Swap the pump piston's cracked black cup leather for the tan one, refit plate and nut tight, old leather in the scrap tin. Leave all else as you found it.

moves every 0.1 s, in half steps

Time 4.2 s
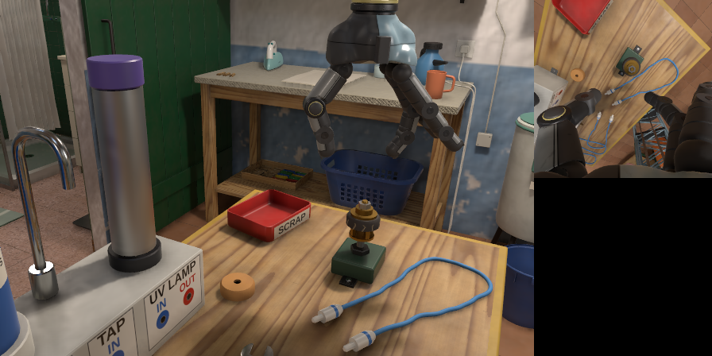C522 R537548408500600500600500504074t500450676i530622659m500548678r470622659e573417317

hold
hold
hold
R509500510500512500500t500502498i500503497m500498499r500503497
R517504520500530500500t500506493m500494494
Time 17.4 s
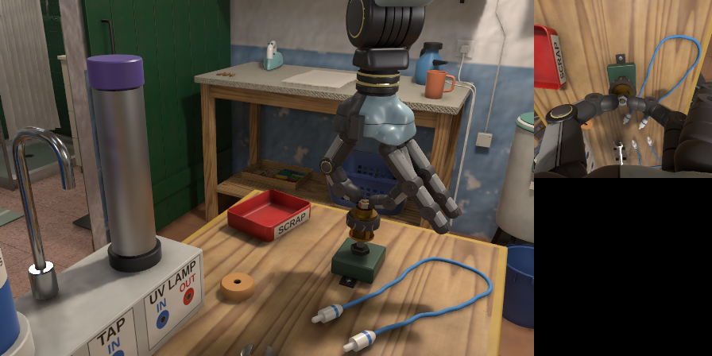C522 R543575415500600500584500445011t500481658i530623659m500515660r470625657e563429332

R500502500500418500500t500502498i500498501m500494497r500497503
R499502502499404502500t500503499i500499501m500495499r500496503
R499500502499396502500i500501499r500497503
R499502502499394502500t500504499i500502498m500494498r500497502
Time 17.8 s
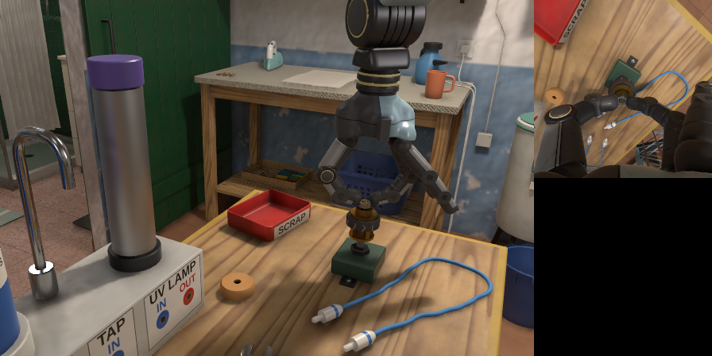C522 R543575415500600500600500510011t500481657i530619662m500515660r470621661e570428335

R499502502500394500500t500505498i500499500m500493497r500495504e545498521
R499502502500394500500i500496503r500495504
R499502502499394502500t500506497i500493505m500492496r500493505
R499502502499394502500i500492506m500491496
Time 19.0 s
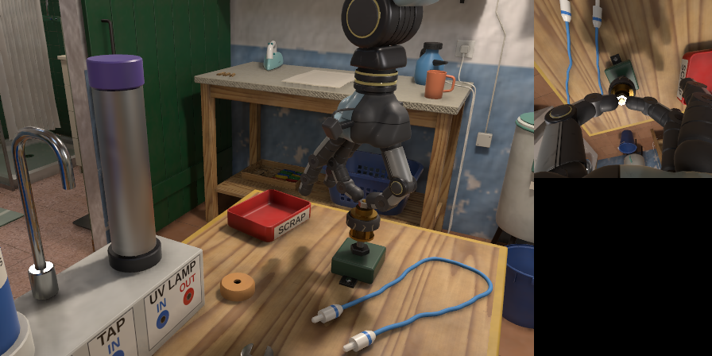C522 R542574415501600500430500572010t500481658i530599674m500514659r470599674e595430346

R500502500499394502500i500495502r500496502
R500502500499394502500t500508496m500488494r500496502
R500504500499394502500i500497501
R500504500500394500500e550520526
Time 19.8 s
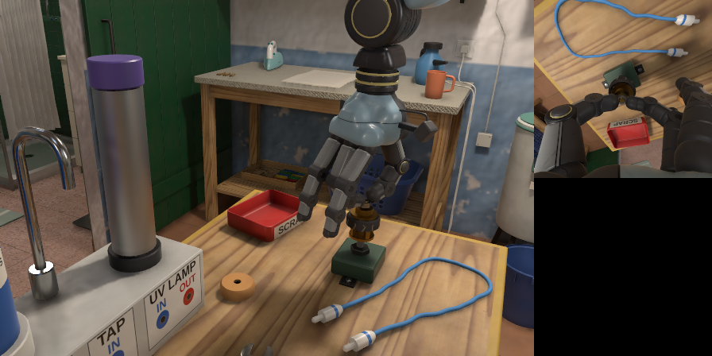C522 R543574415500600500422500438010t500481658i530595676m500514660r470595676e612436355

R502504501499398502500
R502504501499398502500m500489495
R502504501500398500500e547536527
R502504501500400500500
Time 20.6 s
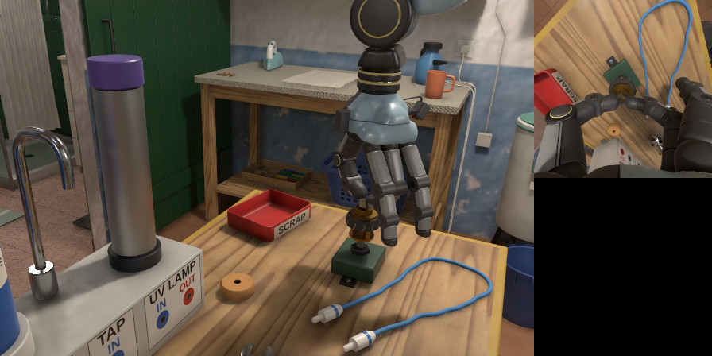C522 R543574415500600500549500413010t500481657i530595676m500514660r470595676e630449364

R502504501500426500500
R500504500500452500500m500490495
R500504500498478499500
hold
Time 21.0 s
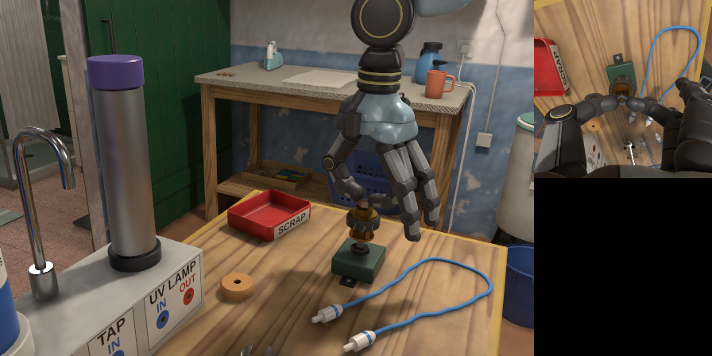C522 R543574415500600500572500431010t500481657i530595676m500514660r470595676e634454367

hold
R500500500500500500500
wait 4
R500502500500502500500t500504498m500494497
R500504500500504500500t500501500m500499500
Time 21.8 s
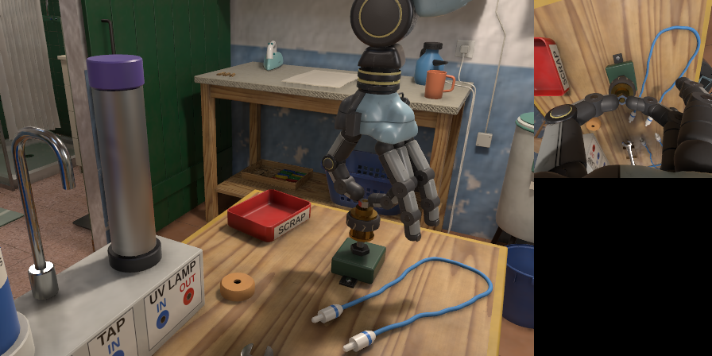C522 R543574415500600500572500431010t500481657i530595676m500514660r470595676e634454367

R500504500500504500500t500499500m500501500
R500504500500508500500
R500504500500526500500t500498500m500502500
R501502498500548500500t500498500
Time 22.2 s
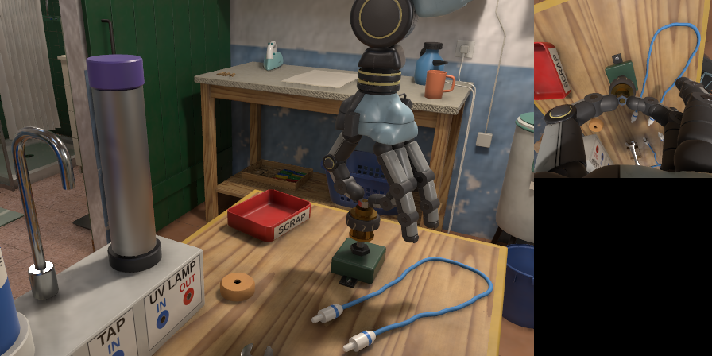C522 R543575415500600500566500425012t500481657i530595676m500516660r470595676e633453366

R499500497500572500500t500494500i500502499m500506500r500502499
R499500497500586500500t500494500i500514493m500507500r500515492
R498500499501596498500t500495500i500517491m500505500r500520489e463466480
R498500499501598498500t500499500i500520488m500502500r500519488
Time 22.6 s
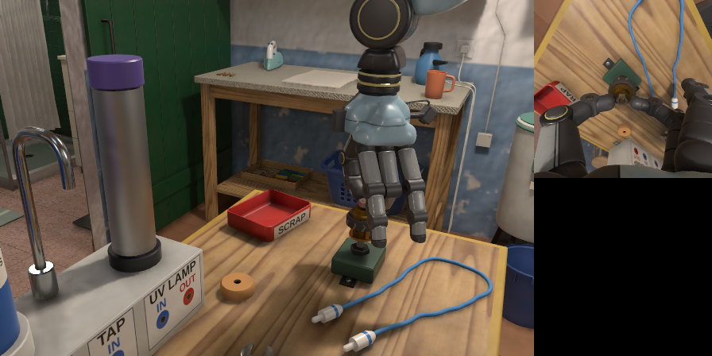C522 R543575415500600500516500401024t500475657i530606670m500522660r470608670e627447362

R498500499500600500500t500501500i500517488r500515489
R499498502500600500500i500512491r500510492
R499498502500600500500i500507494r500507494
R497500501500600500500
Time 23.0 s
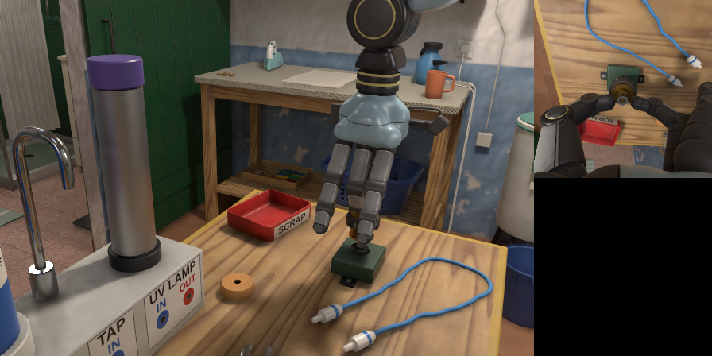C522 R543575415500600500448500415023t500476657i530623659m500522660r470622659e618440358

R498500499500602500500i500502498r500502498
R500500500498602499500e458478480
R499498502499604497500
R501500503501604498500
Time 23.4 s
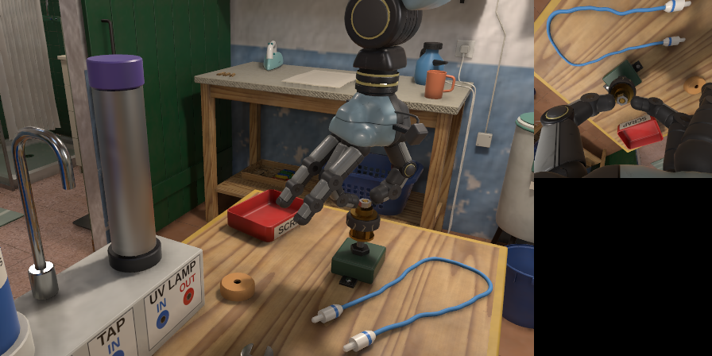C522 R543575415500600499404500471023t500476657i530624657m500522660r470624657e609435353

R499498502501604498500e459482478
R500500500500604500500
R502500501500606500500
R500500500501606498500
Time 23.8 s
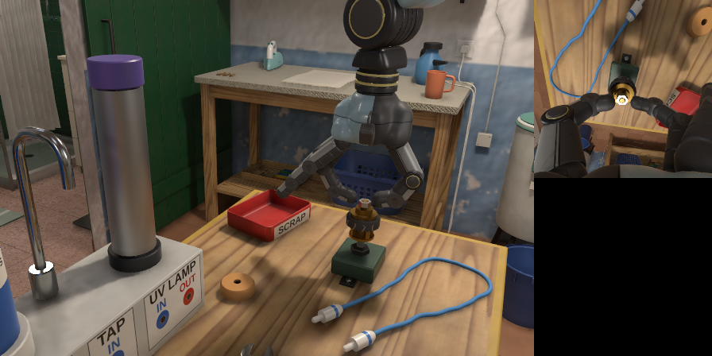C522 R543575415500600500410500543023t500476657i530624657m500522660r470624657e600431349

R500498500501604498500
R501500503501604498500
R501500503500604500500
R500498500502604501500e466492483
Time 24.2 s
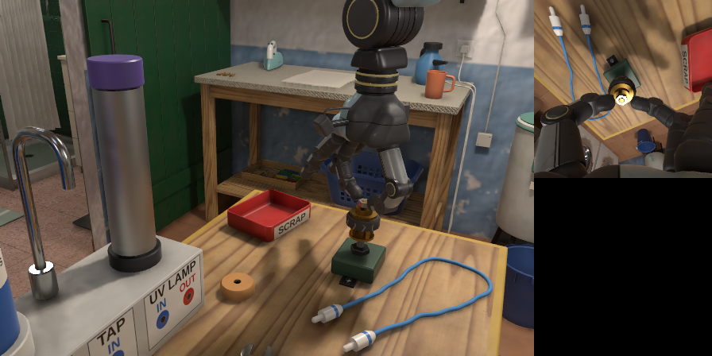C522 R542575415500600499463501593023t500476657i530624657m500522660r470624657e591429345

R502498501503604499500
R503500499501604498500
R500502500500604500500
R500500500500606500500
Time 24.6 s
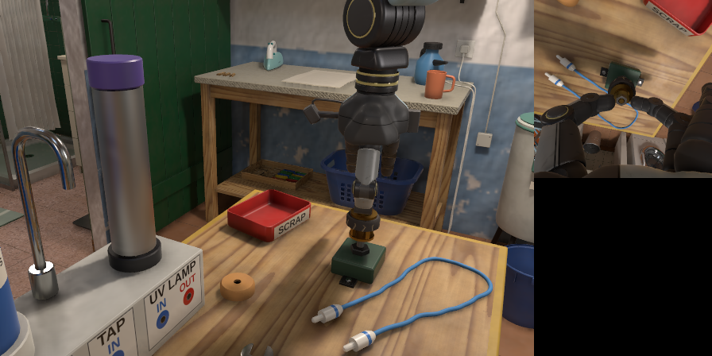C522 R543575415500600500535500594023t500476657i530624657m500522660r470624657e583428341

R503498499501606498500
R501500498501604498500
R501500498501604498500e464500482
R502500501501604498500
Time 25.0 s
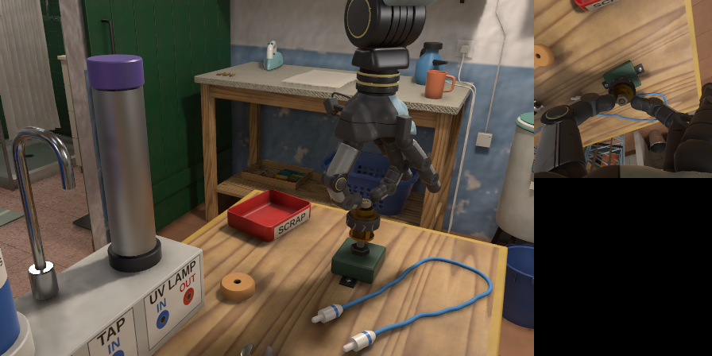C522 R543575415500600500589500545023t500476657i530624657m500522660r470624657e575427337

R500500500501604498500
R499500497500604500500
R499500497500604500500
R503498499501602498500
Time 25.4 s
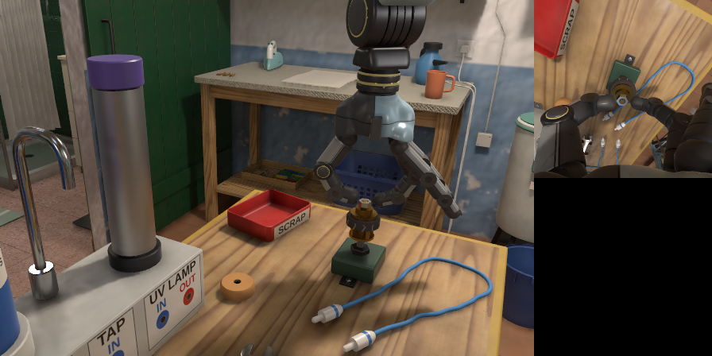C522 R543575415499600500596500473023t500476657i530624657m500522660r470624657e567428334

R500500500501588498500
R499500497501566498500
R503500499500536500500
R502500501500514500500
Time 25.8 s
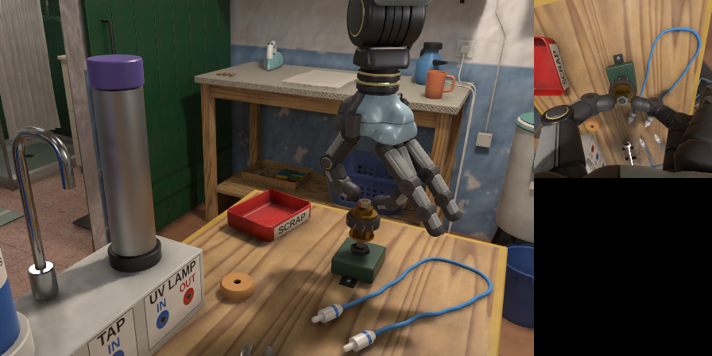C522 R543575415500600500572500431023t500476657i530624657m500522660r470624657e561429331

hold
hold
hold
R501500498500498500500t500503500m500497500
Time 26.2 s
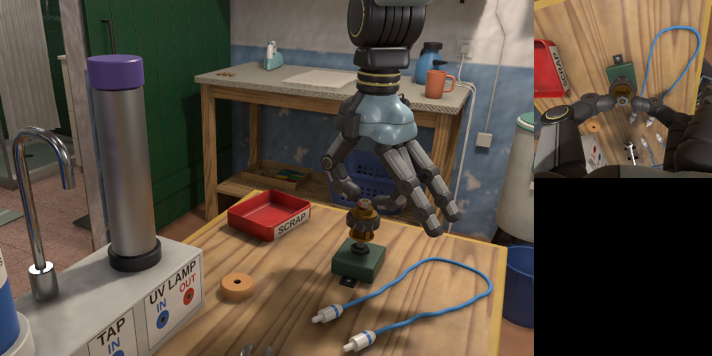C522 R543575415500600500572500430023t500476657i530624657m500522660r470624657e561429331

Rt500505500m500495500
R500500500500496500500
R500500500500496500500m500495500
R500500500500492500500t500503500m500495500e507498503
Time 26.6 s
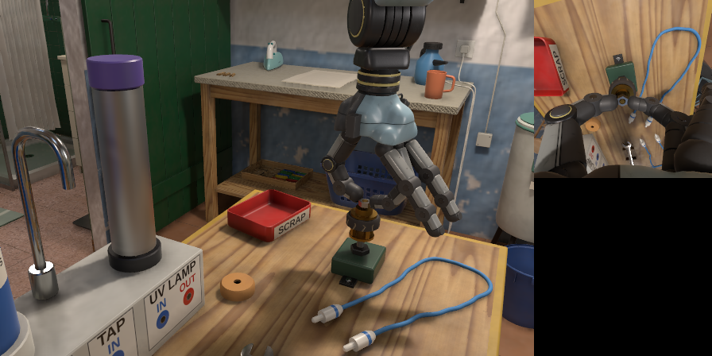C522 R543575415500600500573500432013t500480657i530624657m500517660r470624657e561429331

R500500500500484500500e511496505
R500500500500464500500t500501499i500499501m500496498r500499501
R500500500500442500500i500496503r500496503
R500500500500420500500t500503498i500495504m500495497r500495505
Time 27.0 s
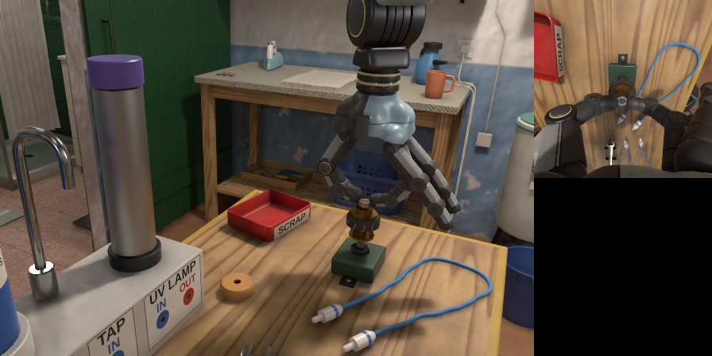C522 R543575415500600500590500457011t500481657i530622659m500515660r470622659e564428332

R499500502500406500500t500503499i500495504m500495498r500495505
R499502502500398500500i500497503r500496504
R501502503499398502500i500497503r500499500
R501502503499398502500i500496503m500494498r500500499e545500521
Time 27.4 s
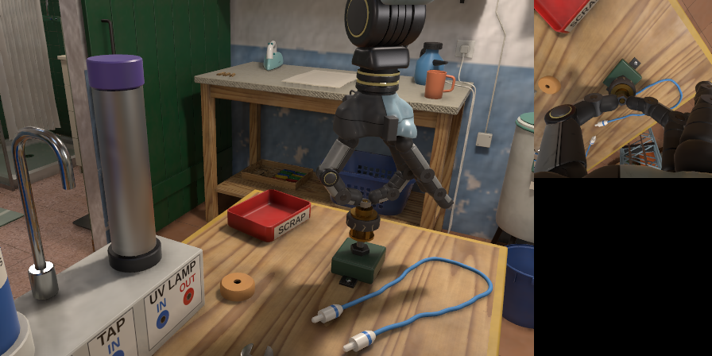C522 R543574415500600500597500526011t500481657i530618662m500515659r470617664e571427335

R501502503499398502500t500504498i500495503r500500499
R499502502500398500500i500495503m500493497r500502499
R499502502500398500500t500505498i500496503m500492497r500503498
R499502502500398500500i500497503m500492496r500502498
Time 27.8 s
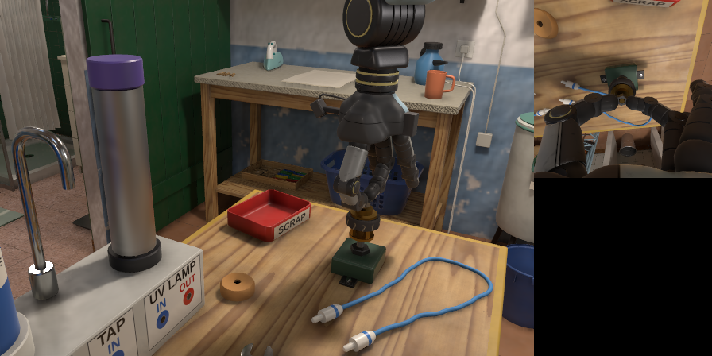C522 R543574415500600500555499583011t500481657i530612666m500515660r470617664e579427339

R499502502499398502500t500506497i500496503m500491496
R500502500497398501500t500507497i500495503r500498501e546506524
R500502500497398501500m500490495r500501499
R500502500500398500500t500508496i500496503m500488494r500502499
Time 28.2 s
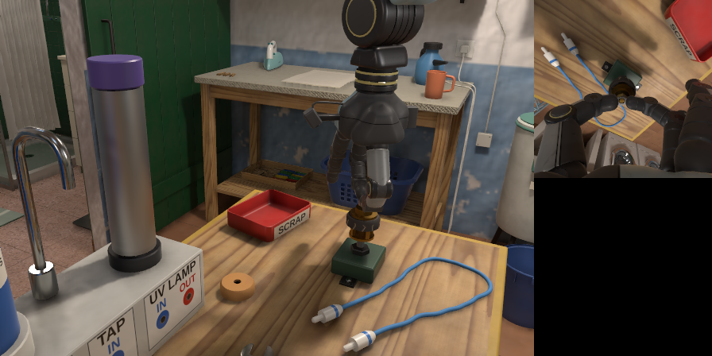C522 R542574415500600500495500600011t500481658i530607670m500515660r470610669e588428343

R500502500500398500500t500509496i500495503r500502498
R500504500499398502500i500494503m500487494r500501499
R500504500497398501500t500509495m500486493r500499501
R500504500499398502500i500495503r500493504
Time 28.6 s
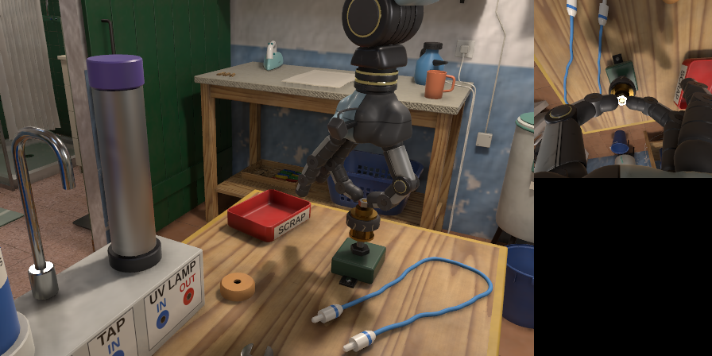C522 R542574415500600500424500565010t500481658i530601673m500514660r470611668e595430346

R500504500500396500500i500495503r500494504e548516525
R500504500499396502500i500495503m500487493
R500504500497398501500r500495503
R500504500499398502500t500509496r500497502
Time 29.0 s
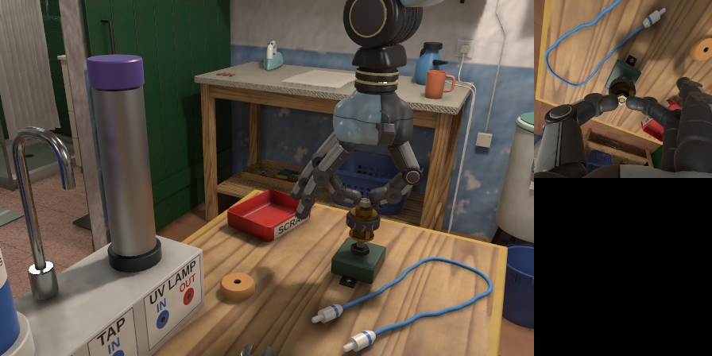C522 R542574415500600500400500498010t500481658i530596676m500514660r470604673e605433351

R500504500500398500500i500499500
R500504500500398500500r500499500
R500504500498398499500
R501504498497398501500e549530527
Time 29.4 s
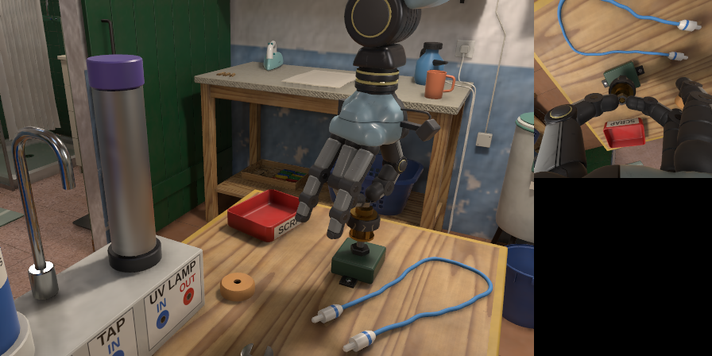C522 R543574415501600500426501433010t500481658i530595676m500514660r470602673e613437355

R501504498499398502500t500508496i500499500m500488494r500497501
R503504499499398502500r500496502
R501504498500400500500r500495502
R500504500500402500500t500507496r500496502e543538527
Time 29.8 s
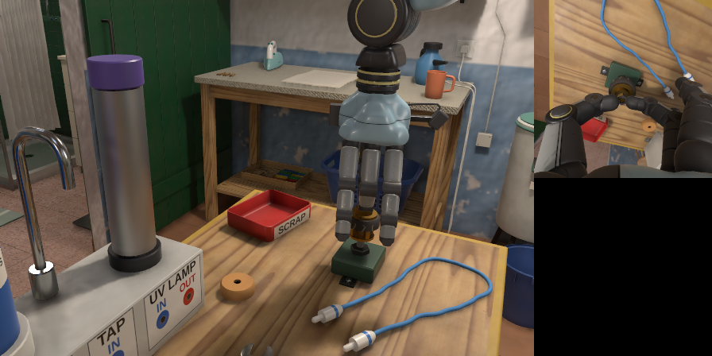C522 R543574415500600500488500401010t500481658i530594676m500514660r470597675e622442360

R500504500500402500500r500496501
R500506500500402500500
R502504501498402499500
R500504500498402499500e538546527
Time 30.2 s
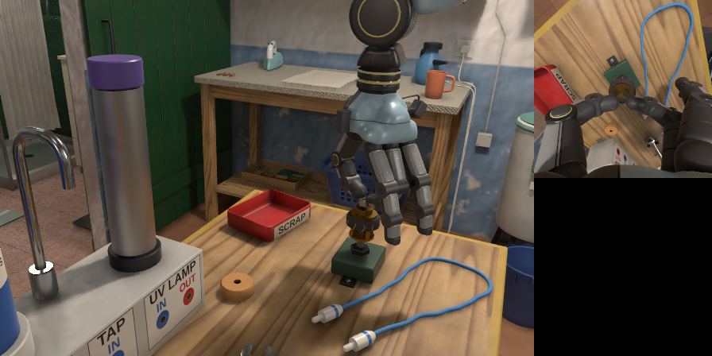C522 R543574415501600500554500416010t500482657i530594676m500515660r470594676e630450364

R500504500500418500500
R501502498499440502500
R501500498500464500500
R500496500498482499500
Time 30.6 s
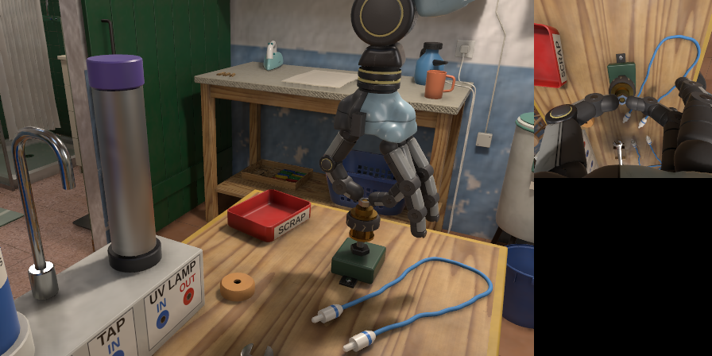C522 R543574415500600500582500443010t500481658i530594676m500514660r470594676e636455367

R500492500500492500500
R500486500m500490495
R501484498
R501482498t500506497
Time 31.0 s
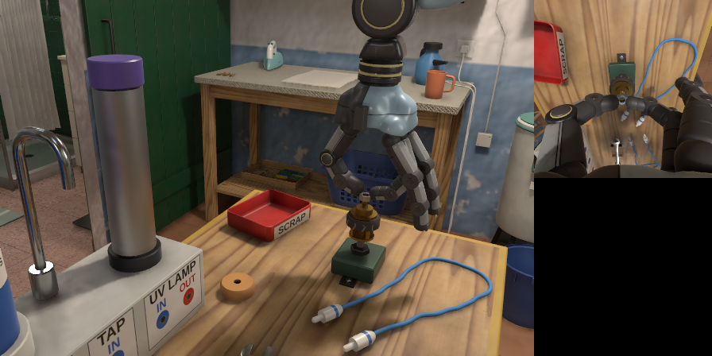C522 R543571415500600500583500444009t500482658i530594676m500514660r470594676e636455366

R500484500
R500488500
R500494500m500491495
hold
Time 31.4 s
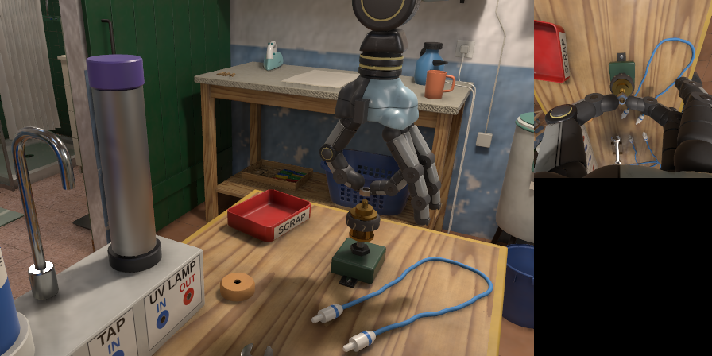C522 R543569415500600500583500444009t500481658i530594676m500514660r470594676e636453366

R500498500
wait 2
Ri500510495r500509496
Ri500516491r500516491
Ri500516491r500516491
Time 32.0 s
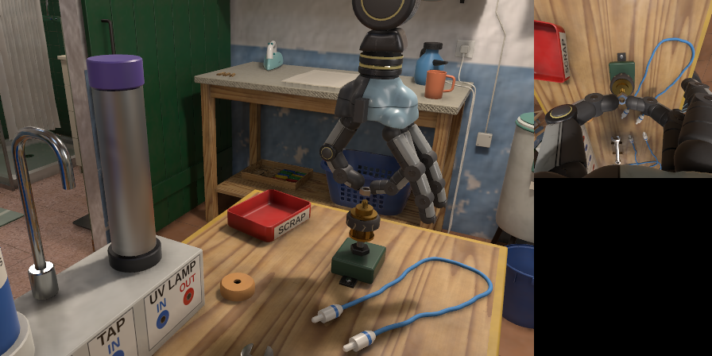C522 R543569415500600500583500444009t500481658i530605670m500514660r470605671e636453365

Ri500515490r500515490
Ri500513491r500513491
Ri500511492r500510493
Ri500508494r500507495
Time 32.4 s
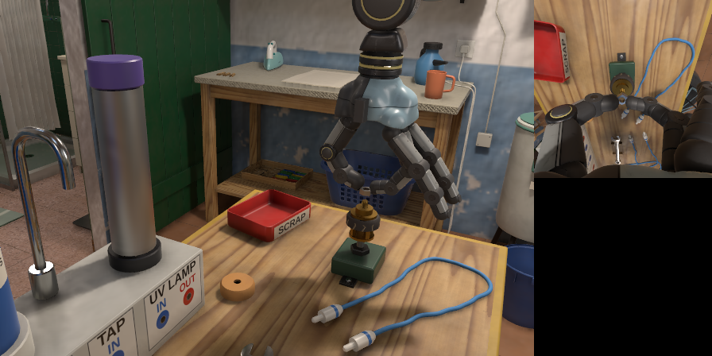C522 R543569415500600500583500444009t500481658i530621660m500514660r470620660e636453366

Ri500506495r500506495
hold
hold
R485500494500510500500i500502499r500502498
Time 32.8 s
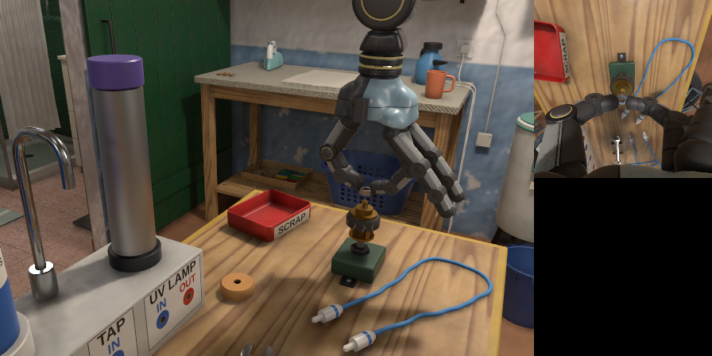C522 R543569415500600500583500444009t500481658i530625656m500514660r470625656e636453366

R471500486500524500500
R458500480500550500500
R457500479500572500500i500500499e447474492
R458502480498586499500i500502498
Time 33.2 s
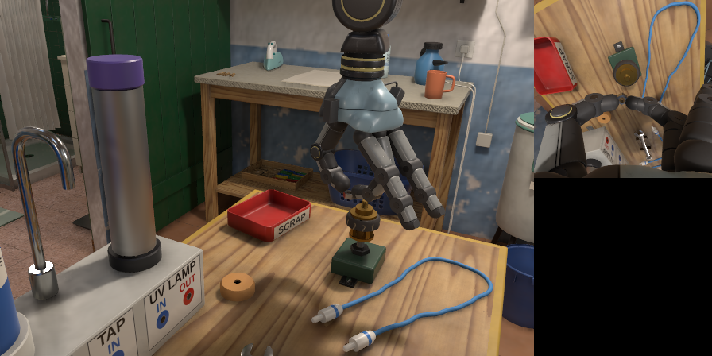C522 R535569411500600500555500417009t500481658i530624658m500514660r470626655e628450365

R460504481498588499500i500504496
R461506484500590500500
R463512484501590498500
R465516485501592498500e439480485
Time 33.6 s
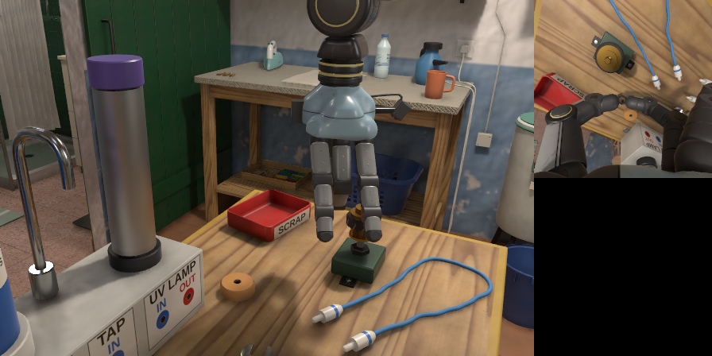C522 R527571408501600500495500400009t500481658i530626656m500514660r470626655e616443361

R465524485500592500500e442484488
R471528486500592500500e445486487
R475532487500592500500e442488488
R478534491501592498500e444492489
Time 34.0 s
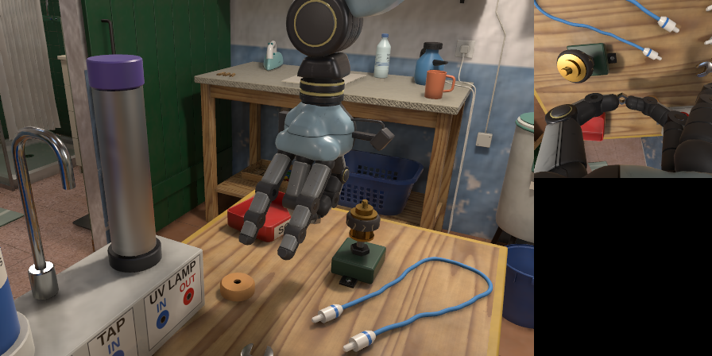C522 R521577405500600499435500424009t500481658i530626656m500514660r470626655e603441359

R482536492503592499500
R485538494502592501500
R487542495500594500500
R491544496500596500500
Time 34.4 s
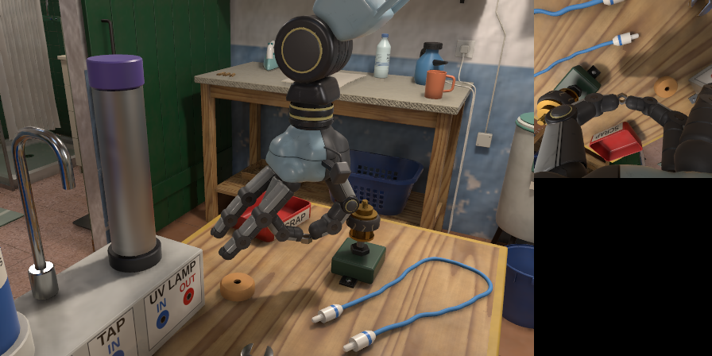C522 R518585404500600500402500480009t500481658i530626656m500514660r470626655e592440357

R493546497500598500500
R494546498501598498500
R498550499501594498500
R498550499503578499500
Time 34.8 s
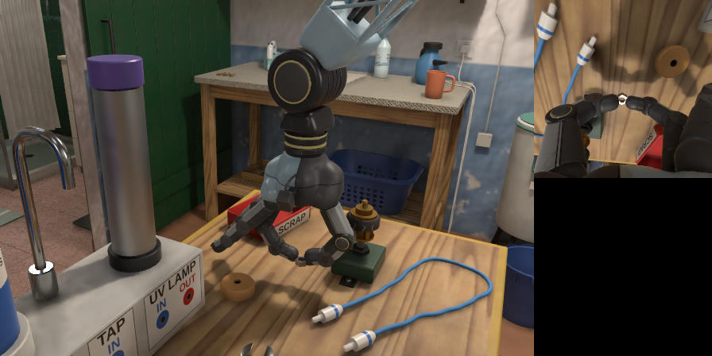C522 R517595404501600499411501545009t500481658i530626656m500514660r470626655e580441355

R501546498502548501500e471518507
R502536501502522501500
R502526501
R500516500
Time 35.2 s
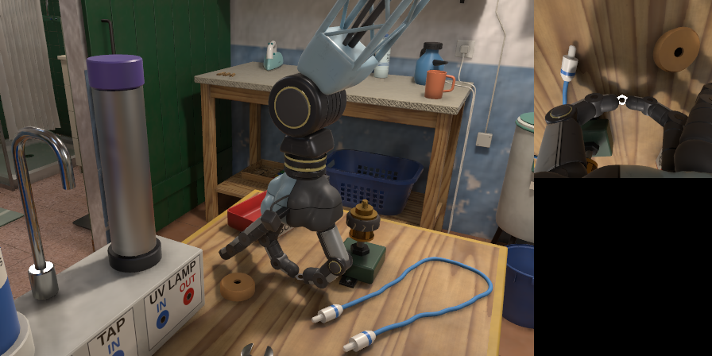C522 R517602404500600500419500559009t500481658i530626656m500514660r470626655e575445357

hold
hold
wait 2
Rt500504498i500501499m500494497
R500500500500498500500t500501500m500499500
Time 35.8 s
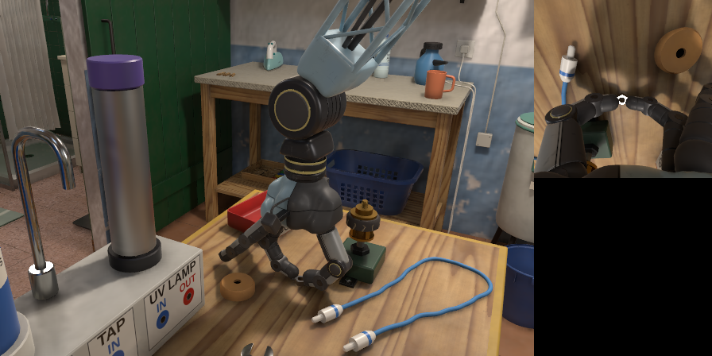C522 R517603404500600500419500558009t500481658i530625656m500514660r470626655e575445357

Rt500499500i500501500m500501500
R500498500
R500490500t500498500m500502500
R500478500t500497500m500504500
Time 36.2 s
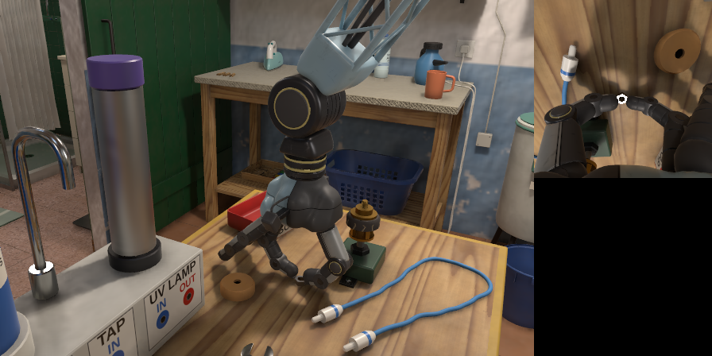C522 R517601404500600500418500558012t500480658i530626656m500515660r470626655e575445357

R500460500500498500500t500494500i500500501m500507500r500499501
R502442501500492500500t500492500m500509500
R504422502500478500500t500490500i500499501m500511500
R507406503498462499500t500488501m500511500
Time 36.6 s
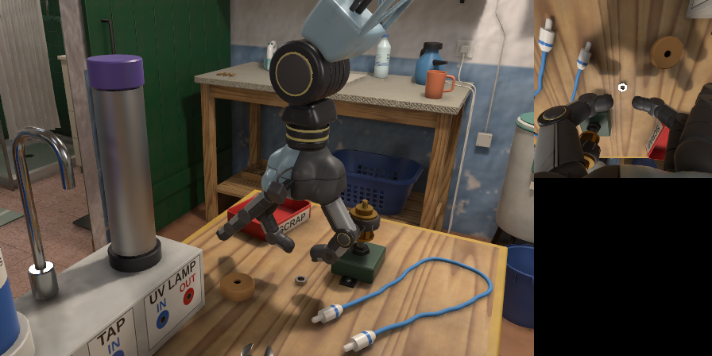C522 R518589404500600501413500549031t500472658i530625657m500526660r470625656e579439353

R516398509498452499500t500492501m500508500
R527396514497448501500
R544406519499448502500t500498500m500502500
R558420527500450500500
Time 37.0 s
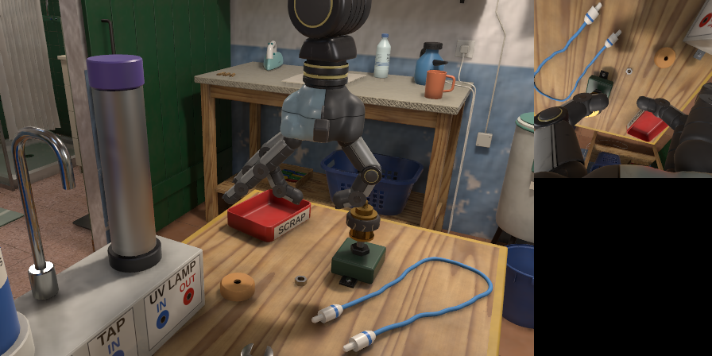C522 R524569407500600501401500515044t500465658i530624657m500532660r470625656e592431347

R575448534498450499500
R579472538498454499500e571498506
R576498537498466499500
R560514528498480499500
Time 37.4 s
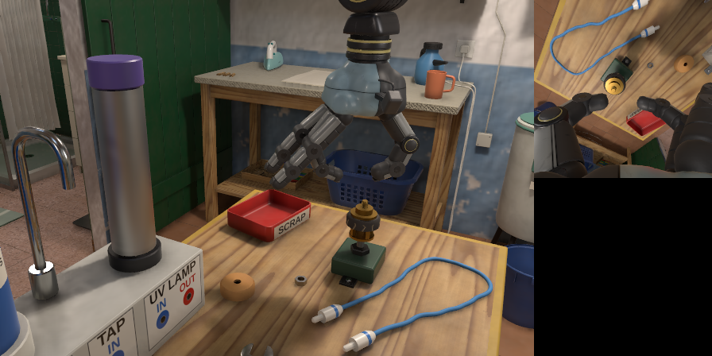C522 R540564414500600500401500487044t500465658i530624657m500532660r470625656e605429346

R533526514500490500500
R513526505
R502516501
hold
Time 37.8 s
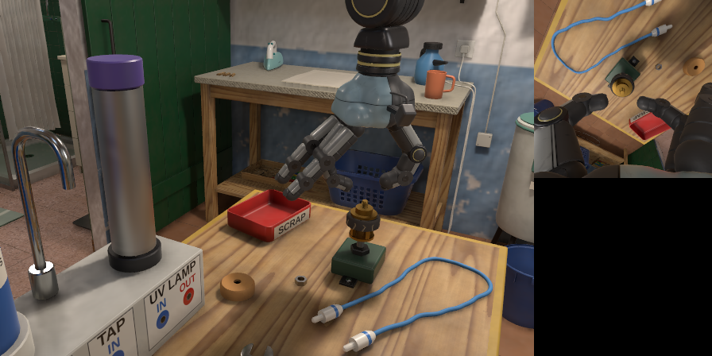C522 R542568415500600500401500484044t500465658i530624657m500532660r470625656e607431349

hold
hold
hold
R501516498
R501532498
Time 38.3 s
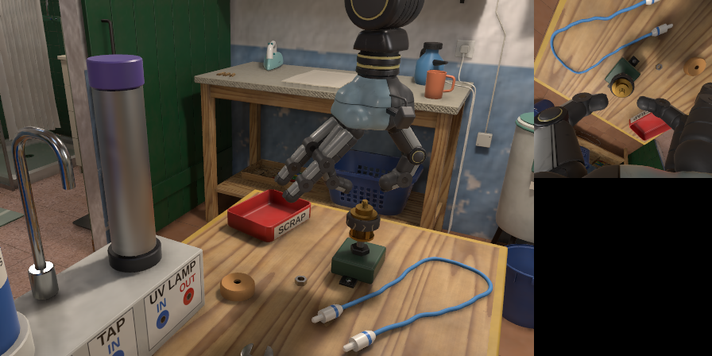C522 R542570415500600500401500484044t500465658i530624657m500532660r470625656e607431349

R503544499
R502542501
R502532501
R498522499
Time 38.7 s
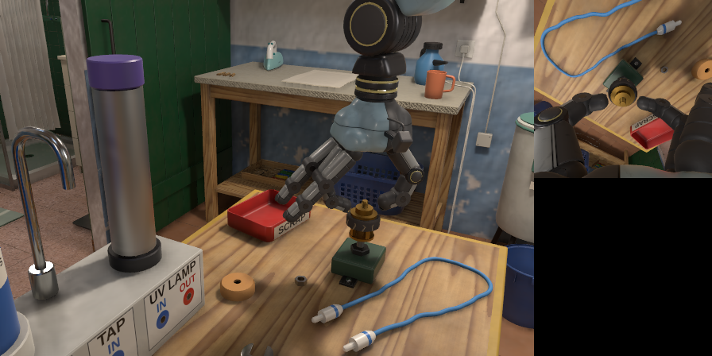C522 R543577415500600500401500484044t500465658i530624657m500532660r470625656e606434353

R498510499500500500500
R501504498
hold
hold
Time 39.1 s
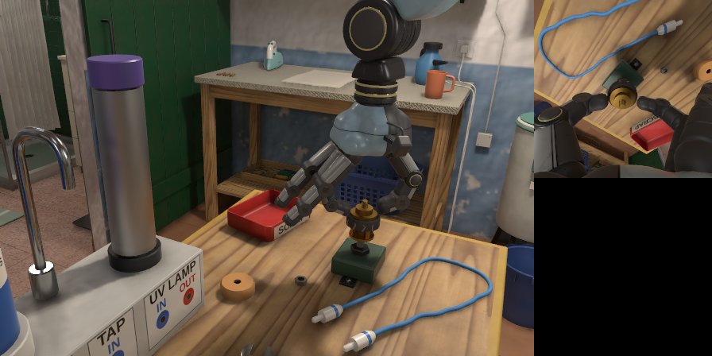C522 R542578415500600500401500484044t500465658i530624657m500532660r470625656e605435353

hold
Rt500501500m500497500
R500500500500498500500t500505500m500493500
Rt500508500m500490500
Rt500511500m500495500
Rt500504500m500495500
